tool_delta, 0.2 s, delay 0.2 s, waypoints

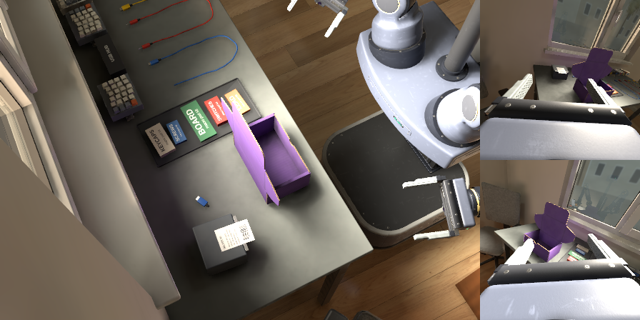R 136 1149 946, -52 8 -85, -81 -35 46, 110. L 347 1197 428, -99 7 -10, -11 -14 98, 110. Base. Camera 1431, -4 90 43, 100 4 0

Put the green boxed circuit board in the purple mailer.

R458484504 L456494503500500500500 B500500500
